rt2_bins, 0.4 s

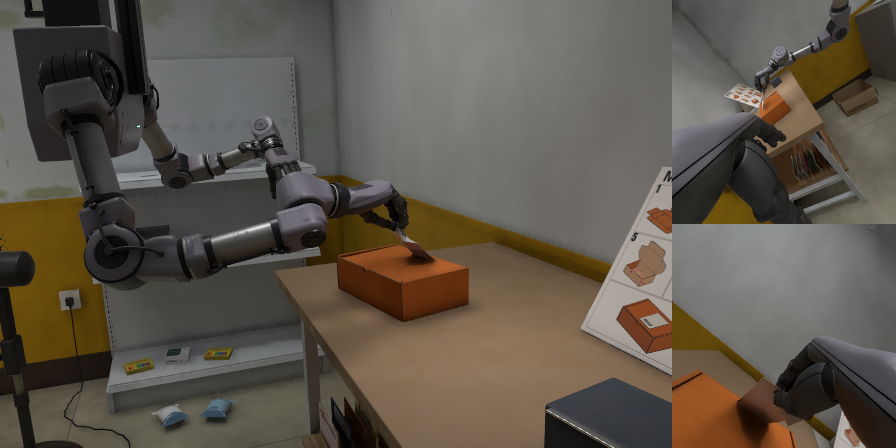R 607 -266 158, 62 22 -75, 71 26 66, 0, tips 15 42 124, 21 52 125, 5 52 125, -11 46 120, -28 49 110. L 411 255 154, 6 -17 -98, -30 94 -17, 96, tips 15 12 123, 26 -104 125, 5 -106 125, -16 -106 122, -40 -102 103. Base. Camera 346 -1309 387, 14 97 -21, 99 -15 -5

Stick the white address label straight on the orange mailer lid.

0 116 124 111 125 136 128 255 129 128 127 128 127 127 128 127 127 128 128 128 128 128 128 128 128 128 128 128 128 0 128 128 128 128 128 128 128 128 128 128 128 128 128 128 128 128 128 128
